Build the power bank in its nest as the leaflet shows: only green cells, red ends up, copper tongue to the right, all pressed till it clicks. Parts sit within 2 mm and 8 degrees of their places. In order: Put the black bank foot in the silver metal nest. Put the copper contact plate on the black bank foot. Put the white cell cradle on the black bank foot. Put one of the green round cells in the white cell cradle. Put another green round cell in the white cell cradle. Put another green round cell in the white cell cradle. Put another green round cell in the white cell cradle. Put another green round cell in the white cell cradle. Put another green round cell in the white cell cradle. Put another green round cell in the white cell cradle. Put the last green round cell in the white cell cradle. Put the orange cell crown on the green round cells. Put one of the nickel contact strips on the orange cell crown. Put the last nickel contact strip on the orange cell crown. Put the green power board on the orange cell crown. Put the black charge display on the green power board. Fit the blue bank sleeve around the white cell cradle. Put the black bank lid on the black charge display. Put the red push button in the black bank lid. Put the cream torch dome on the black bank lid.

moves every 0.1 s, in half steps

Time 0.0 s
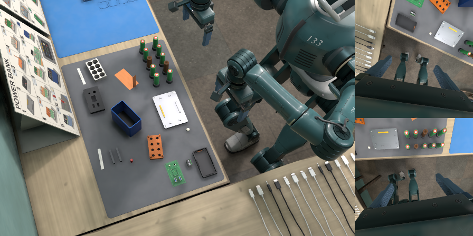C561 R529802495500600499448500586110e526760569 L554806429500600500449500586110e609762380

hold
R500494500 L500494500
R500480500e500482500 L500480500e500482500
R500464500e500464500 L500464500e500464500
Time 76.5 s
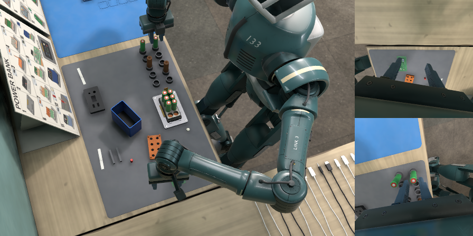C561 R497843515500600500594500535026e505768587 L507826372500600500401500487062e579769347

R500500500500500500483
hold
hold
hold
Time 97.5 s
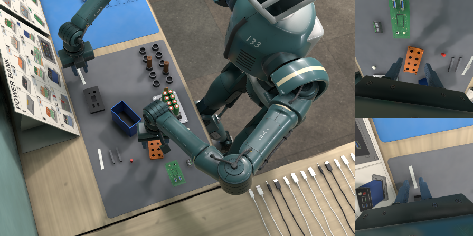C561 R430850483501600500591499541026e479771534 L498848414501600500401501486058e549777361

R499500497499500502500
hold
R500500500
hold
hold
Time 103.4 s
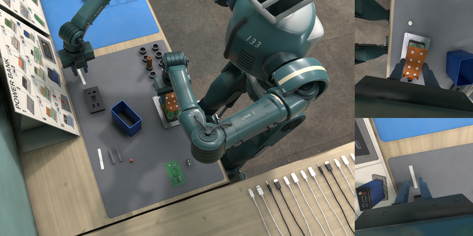C561 R430850483500600500591500541026e479771535 L511839452500600500406500465045e532772380

hold
hold
hold
L500494500
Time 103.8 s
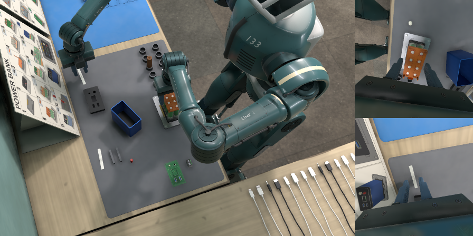C561 R430850483500600500591500541026e479771535 L511839452500600500406500465056e532772380

L500476500
L495462496
L486456487500502500500
L470462474
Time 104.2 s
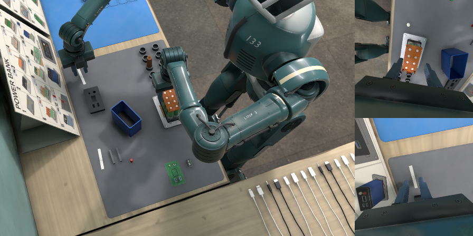C561 R430850483500600500591500541026e479771535 L509831450500600500406500466056e533769379

L447480452500502500500
L427496436500504500500
L418506427500506500500
L417510424
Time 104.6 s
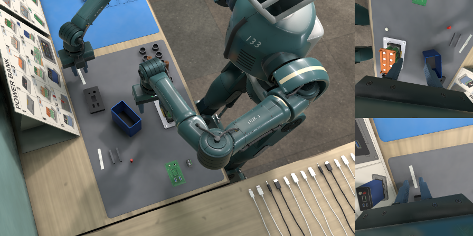C561 R430850483500600500591500541026e479771535 L492830436500600501405500469056e536769375

L415514423500504500500
L413516423500506500500
L414516425
L416520426497504501500
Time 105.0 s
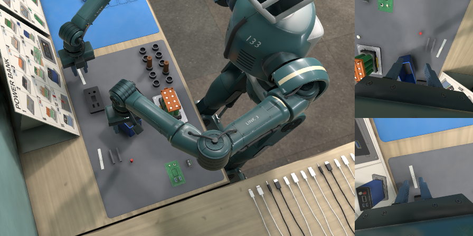C561 R430850483500600500591500541026e479771535 L473834419501600501404501472056e535772375

L422534431497504501500
L429550439499504502500
L436564445499504502500
L447564454
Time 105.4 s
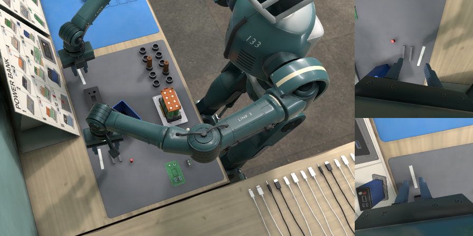C561 R430850483500600500591500541026e479771535 L458845406501600501403501475056e530778383

L466550470499502502500
L480530486
L491514496
hold
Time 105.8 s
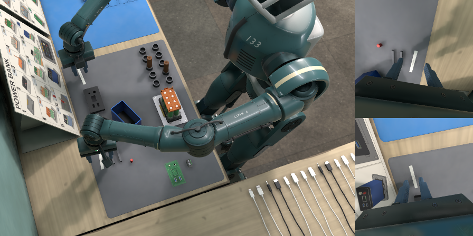C561 R430850483500600500591500541026e479771535 L454851403500600501403500475056e527783389

hold
hold
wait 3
L500500500500500500466
hold
